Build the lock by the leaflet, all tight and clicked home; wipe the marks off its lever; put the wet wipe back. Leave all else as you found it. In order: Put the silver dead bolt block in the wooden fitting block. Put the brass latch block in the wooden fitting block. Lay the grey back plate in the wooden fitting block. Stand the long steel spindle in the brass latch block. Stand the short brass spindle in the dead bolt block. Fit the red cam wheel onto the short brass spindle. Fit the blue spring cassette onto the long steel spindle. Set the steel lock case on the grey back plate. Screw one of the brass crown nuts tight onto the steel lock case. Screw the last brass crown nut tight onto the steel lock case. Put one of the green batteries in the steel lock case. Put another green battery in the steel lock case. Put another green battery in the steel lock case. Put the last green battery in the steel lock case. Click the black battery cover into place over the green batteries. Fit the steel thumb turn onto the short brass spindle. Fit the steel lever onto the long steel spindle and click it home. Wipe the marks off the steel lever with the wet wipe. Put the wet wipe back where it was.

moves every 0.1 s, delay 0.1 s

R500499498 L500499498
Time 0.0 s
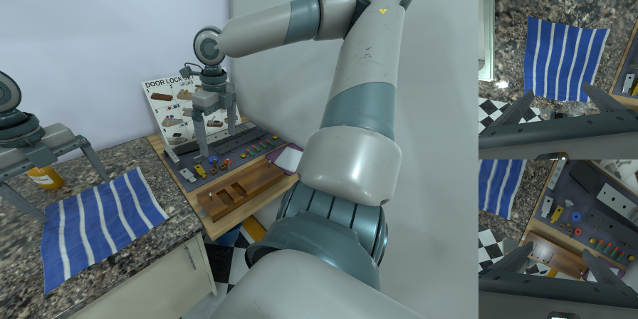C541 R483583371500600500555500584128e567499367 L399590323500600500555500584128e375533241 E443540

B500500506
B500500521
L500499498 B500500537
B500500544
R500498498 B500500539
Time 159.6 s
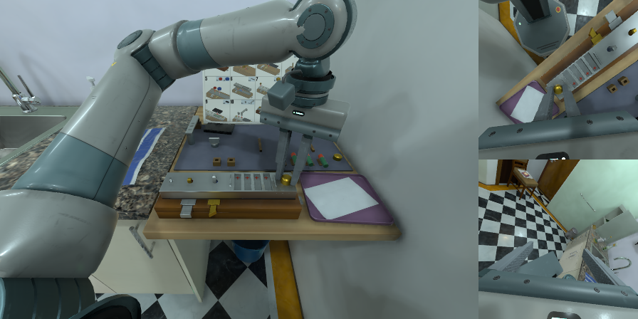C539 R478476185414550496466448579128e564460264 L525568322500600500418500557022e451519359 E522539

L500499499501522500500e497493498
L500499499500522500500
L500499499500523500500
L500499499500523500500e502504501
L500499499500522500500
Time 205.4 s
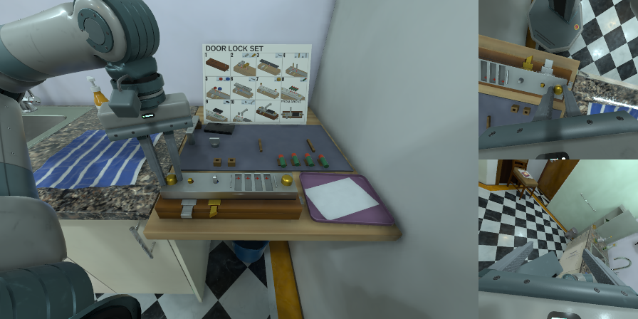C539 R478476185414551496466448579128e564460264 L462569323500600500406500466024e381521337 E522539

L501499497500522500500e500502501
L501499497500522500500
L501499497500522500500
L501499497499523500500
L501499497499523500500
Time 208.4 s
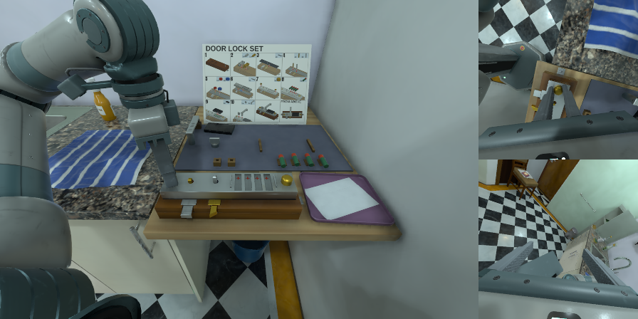C539 R478476185414550496466448579128e564460264 L462569322500600500461500592033e385529342 E522539

hold
L500496499
L501491499
L502487500500498500500
L505485501500495500500
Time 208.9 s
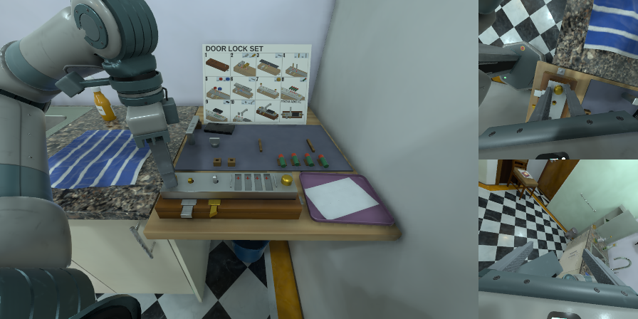C539 R478476185414551496466448579128e564460264 L462567322500600500461500592033e385528342 E522539

L512487504500487500500
L520492508500478500529
L529496512500468500500e523485510
L535498516500462500500e527483511
L538499517500458500500e530482511
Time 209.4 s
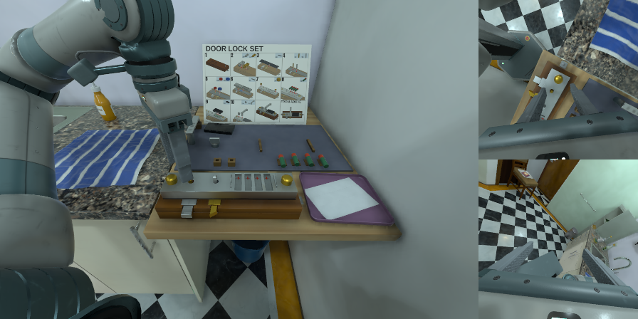C539 R478476185414551496466448579128e564460264 L470564327500600499433500574062e392523346 E522539

L539499518501456500500e532483511
L540499518501455500500e531483510
L540499518501455500500
L540499518501456500500
L540499518501456500500
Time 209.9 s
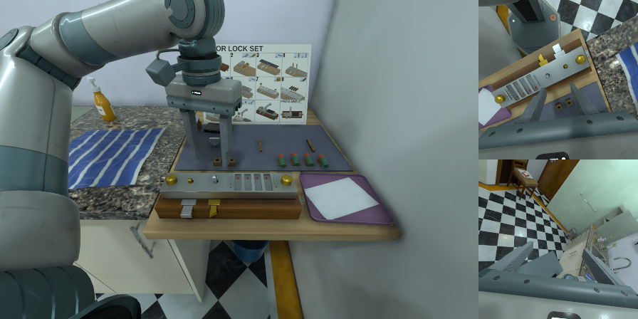C539 R478476185414551496466448579128e564460264 L486564335499600499402499519062e406515350 E522539

L540499518501456499500
L540499518501455499500e532483504
L540499518501455499500e533483503
L540499518501455500500e534482502
L540499518501456500500e535484501
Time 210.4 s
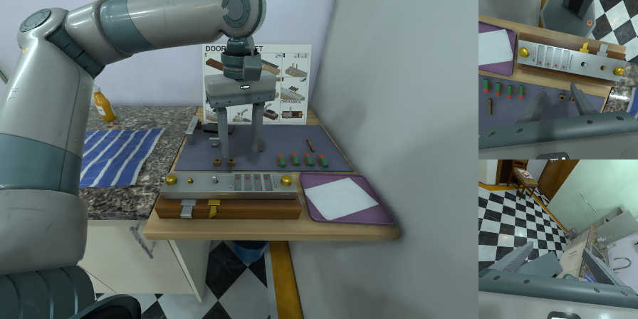C539 R478476185414551496466448579128e564460264 L503564343500600500410499456062e420509352 E522539

L540499518501456500500
L540499518501456499500
L539501518501455499500
L539507518501455499500e536491500
L538516518501456500500e537495501
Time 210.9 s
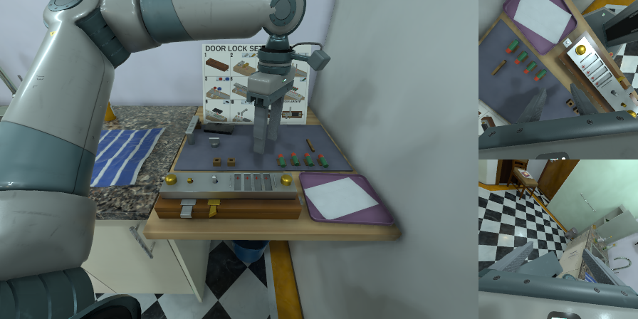C539 R478476185414551496466448579128e564460264 L521565351500600500461500408062e435503352 E522539

L535525516501461500500e534500502
L529531514501467500500e529506504
L521530509501477499500
L512523505500487499500
L505514501500494499500
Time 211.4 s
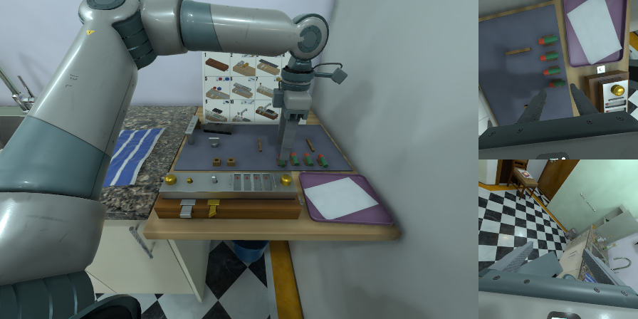C539 R478476185414550496466448579128e564460264 L531576356499600500498500400062e446505353 E522539

hold
L500502499
hold
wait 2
L500502499
L500506498
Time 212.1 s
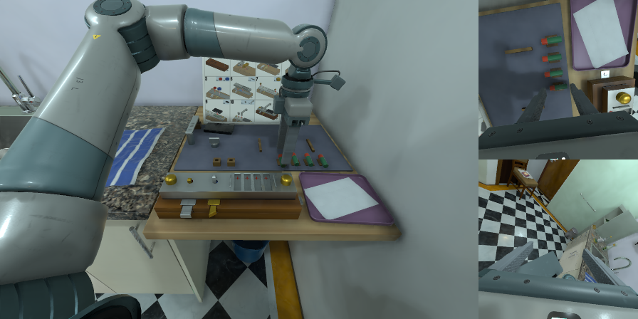C539 R478476185414550496466448579128e564460264 L531578356500600500500500400062e447506354 E522539

L500511498501501500500
L499514498
L499511499
L499506500500500500473
hold
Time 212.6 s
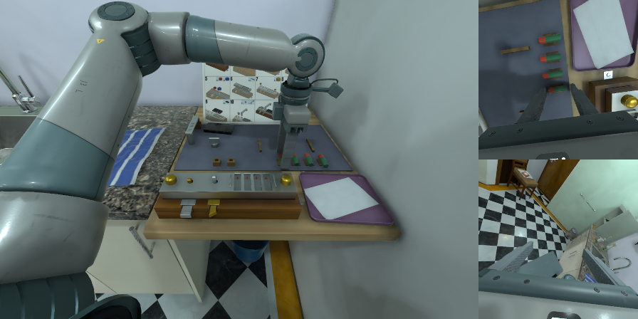C539 R478476185414550496466448579128e564460264 L531583356500600501499501400057e447508355 E522539

hold
hold
L500499499
L500496499
L499490498
L495477493e495487494
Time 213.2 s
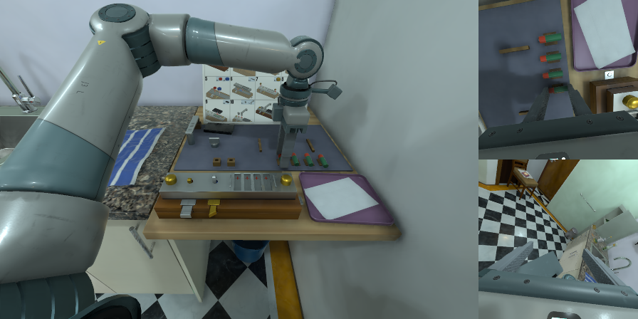C539 R478476185414550496466448579128e564460264 L531581356500600500499500400048e446508355 E522539

L488464486e488479490
L476456473e476474486
L464456461e465474484
L454466451e457479484
L449479446e454484484
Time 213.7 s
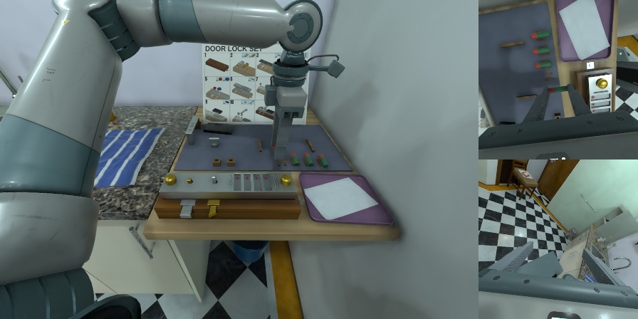C539 R478476184414550496466448579128e564460264 L518566343501600501499501400048e436498349 E522539

L447491444e454489485
L449497446e456493486
L456499454e463495487
L466500464
L479502477
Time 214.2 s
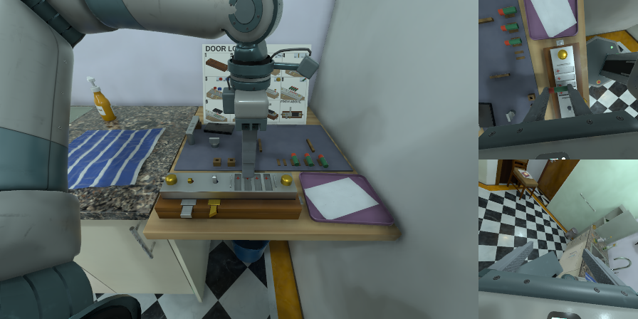C539 R478476185414550496466448579128e564460264 L500564324500600501499501400048e418494343 E522539

L490504487
L497505494
L499505497
hold
hold
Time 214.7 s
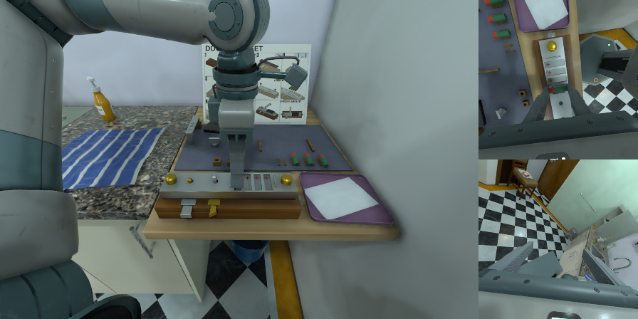C539 R478476185414550496466448579128e564460264 L498566322500600500499500400048e416495343 E522539

hold
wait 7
L501501499
L502502499
L502504499500499500500
L501505499
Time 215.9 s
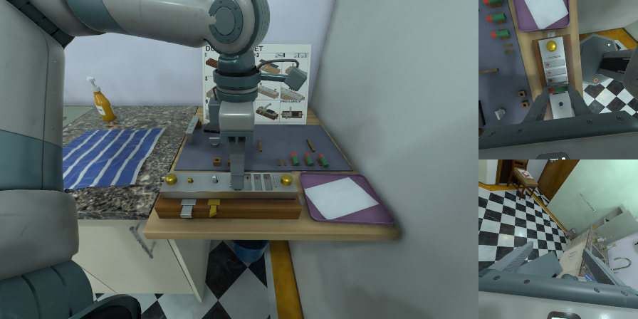C539 R478476185414550496466448579128e564460264 L499567322500600500500500400048e417495343 E522539

L501505499
L500506499
L500506498
L500506498
L500505498
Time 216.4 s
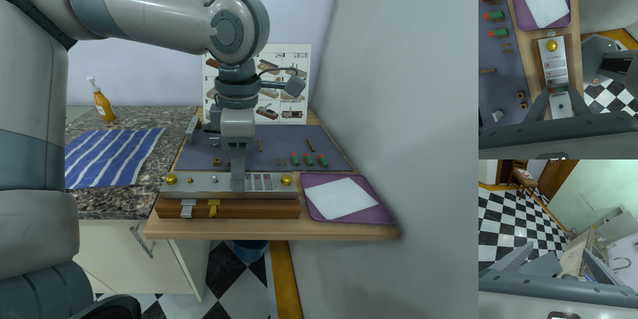C539 R478476185414550496466448579128e564460264 L499570322500600501500501400048e417496344 E522539

L501507499
L501509499
L501511499
hold
hold
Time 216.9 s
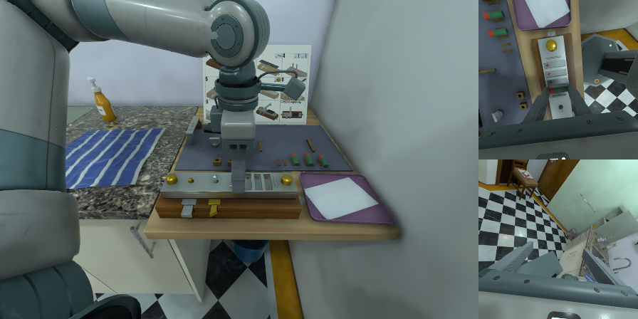C539 R478476185414550496466448579128e564460265 L499570323500600500500500400048e418497345 E522539

hold
L500505499
L501502499
L501500499
L501499499500500500510
L501499499500500500509
hold
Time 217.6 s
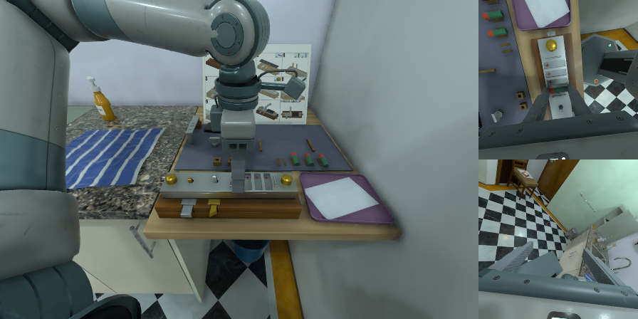C539 R478476185414550496466448579128e564460264 L499570323500600500500500400058e417497344 E522539

hold
hold
L500495498
L500491498
L501489499
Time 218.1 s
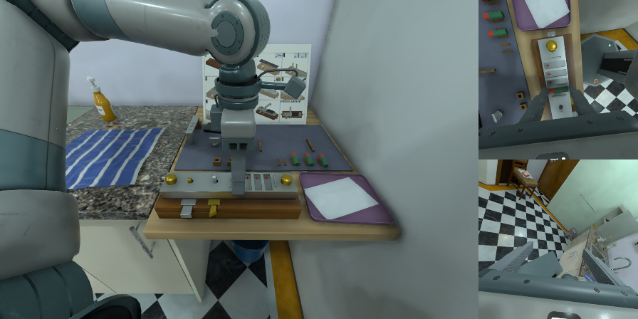C539 R478476185414550496466448579128e564460264 L499568322500600500500500400057e417496344 E522539

L504490502e501494497
L513493510
L524496519500500500506
L538498530
L549499539
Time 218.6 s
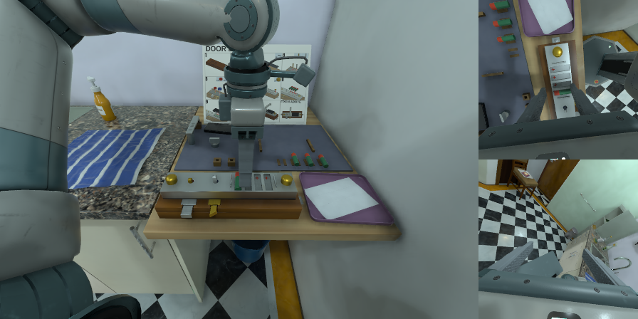C539 R478476185414551496466448579128e564460264 L507566330500600499500499400063e423495345 E522539

L556499545e549505513
L559500548e553506511
L559504549e555509510
L558510547e555514510
L553519543
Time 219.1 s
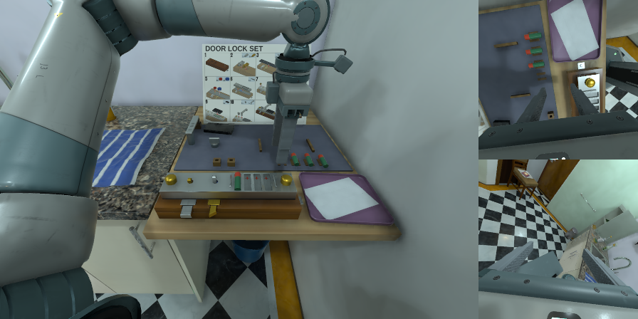C539 R478476185414551496466448579128e564460264 L529567348499600499500499400063e445499350 E522539

L545526536
L531527525
L518523515
L508514506
hold
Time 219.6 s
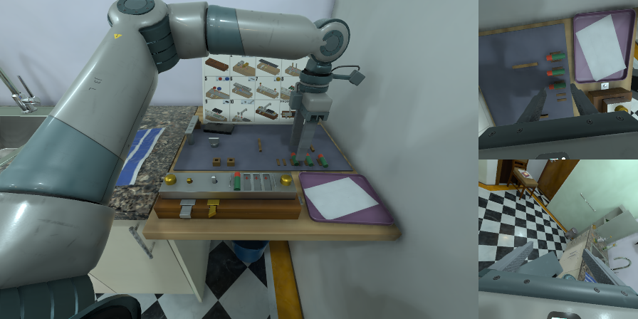C539 R478476184414550496466448579128e564460264 L541577358500600499500499400063e457506353 E522539

hold
hold
hold
L499503500
L498506499
L498511499
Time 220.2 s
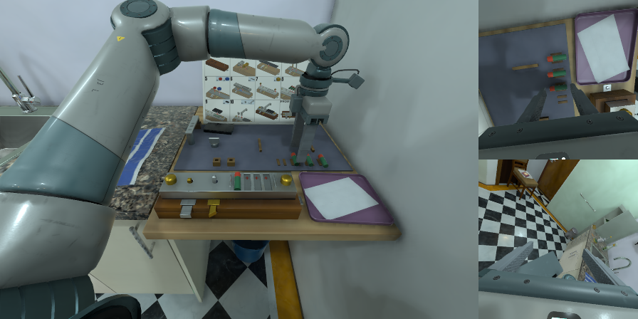C539 R478476185414550496466448579128e564460264 L542579358500600500500500400063e457507354 E522539

L499514499501501500500
L499512499
Le500501501
hold
L500499499500500499473
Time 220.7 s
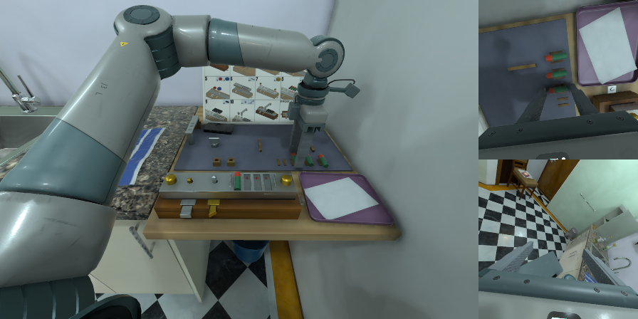C539 R478476184414550496466448579128e564460264 L541583358500600501499501400063e457508354 E522539

hold
hold
hold
hold
L500496499
L499490498
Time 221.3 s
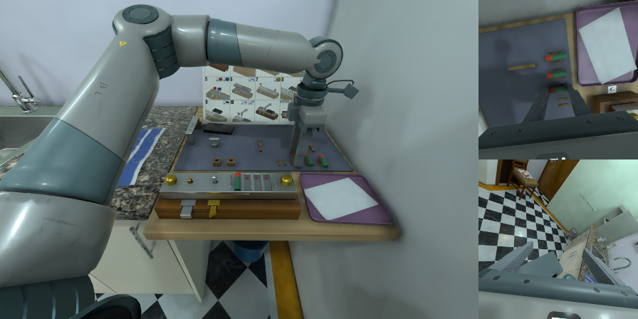C539 R478476185414550496466448579128e564460264 L541583358501600500499500400048e456509354 E522539

L494477494
L487464487
L474456474e476474488
L462455462e465470485
L452465453e456474485
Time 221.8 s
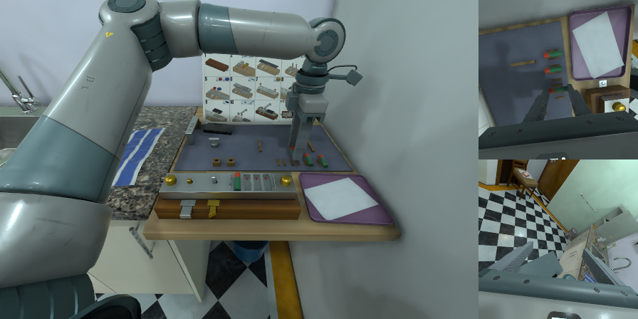C539 R478476184414550496466448579128e564460264 L536572353501600501499501400048e449500351 E522539

L446478448e452481487
L444490446499499501500e452487488
L444497446e454490488
L449499450e459494489
L456500456e465495489
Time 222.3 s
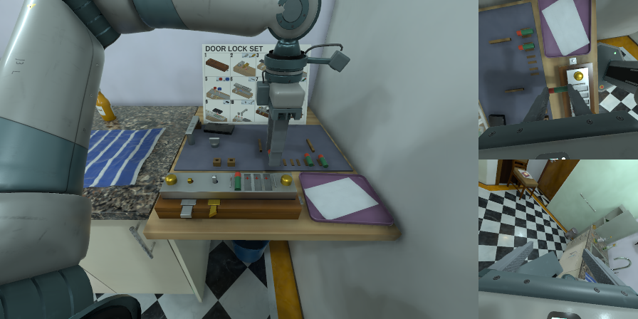C539 R478476185414550496466448579128e564460264 L514564332501600502500502400048e429494345 E522539

L469501469
L481502480
L492505491
L498508496
L500507498
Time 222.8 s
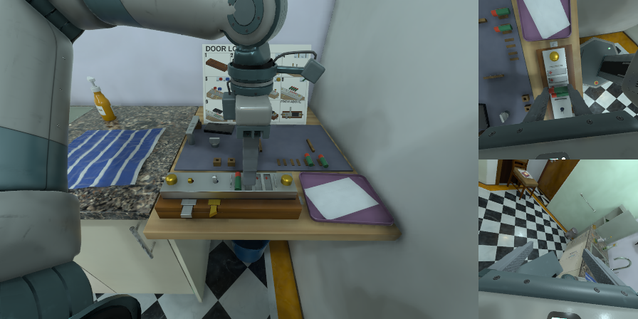C539 R478476185414550496466448579128e564460264 L504565322501600501500501400048e422493343 E522539

L500504498
hold
hold
hold
hold
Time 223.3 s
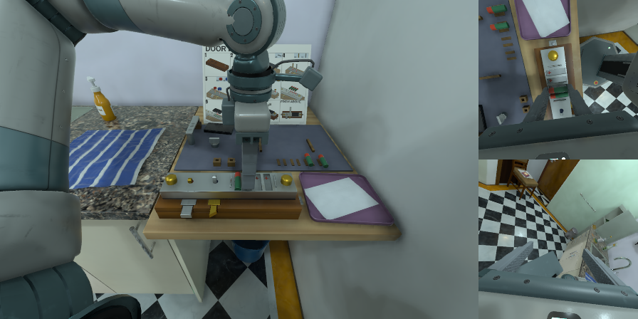C539 R478476185414550496466448579128e564460264 L504567322501600500500500400048e422494344 E522539

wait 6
L501500499
L501501499500501501500
L501503499
L501505499
L501506499500500500500
L500506499
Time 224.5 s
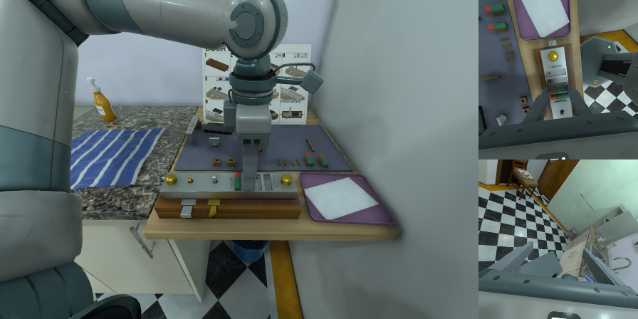C539 R478476185414550496466448579128e564460264 L504569322500600500499500400048e423494344 E522539

L500506499
L500506499
L500506498
L500507499
L500509499
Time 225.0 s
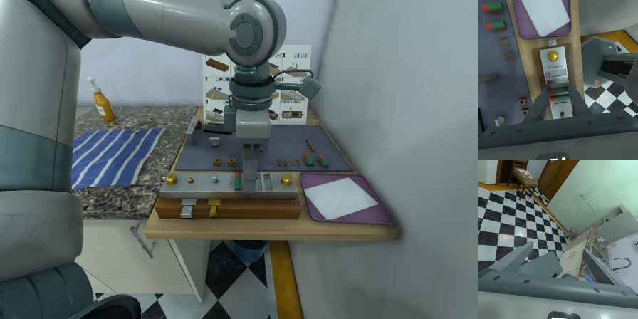C539 R478476185414551496466448579128e564460265 L504570323500600500499500400048e423495345 E522539

L500510499
L500510499
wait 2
L500505499
L500501499
L500500499
L500499499500500500510
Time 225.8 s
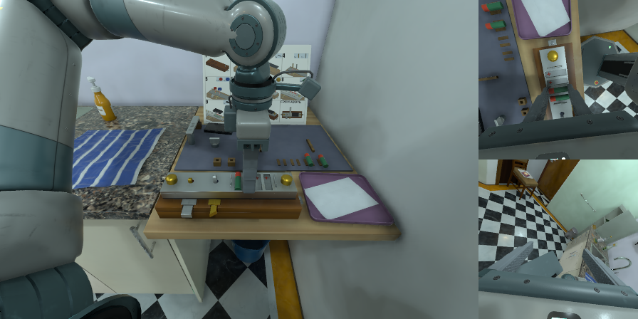C539 R478476185414550496466448579128e564460265 L504570322500600500499500400048e423496345 E522539

L500499499500500500509
hold
hold
L500498499
L500494499
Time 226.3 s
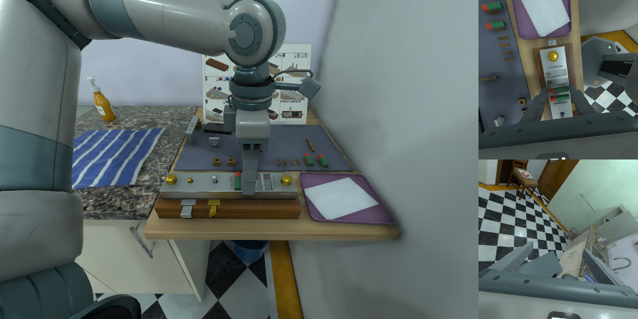C539 R478476185414550496466448579128e564460264 L504570322500600500499500400057e423496345 E522539

L502489499
L507485503e505492496
L514485508500500500506
L528489519
L541494529
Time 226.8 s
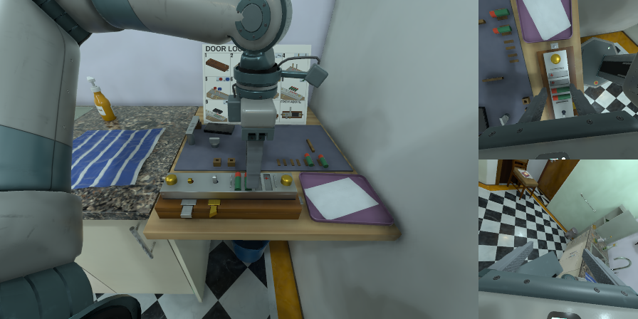C539 R478476185414551496466448579128e564460264 L508565325500600500499500400063e426493345 E522539

L553498538e547505510
L559500543e553506510
L561501544501499500500e557508508
L562503545e558511508
L561511544e559517507
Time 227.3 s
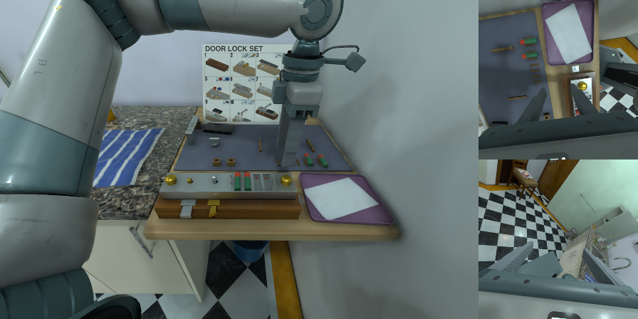C539 R478476185414551496466448579128e564460264 L531565342499600499500499400063e447496348 E522539

L559520543e557522507
L550528536e549525507
L538531527e538524507
L523526517
L511518508
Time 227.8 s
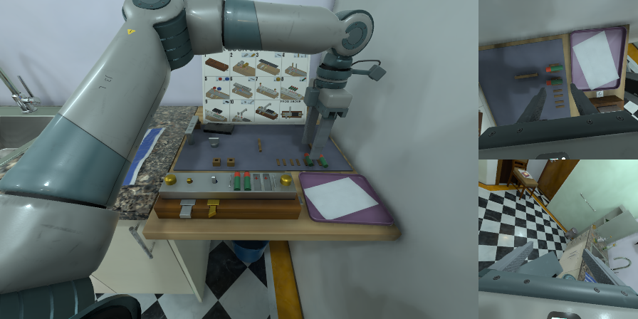C539 R478476184414550496466448579128e563460264 L551576357499600499500499400063e466505351 E522539

L504509503
hold
hold
hold
hold
hold
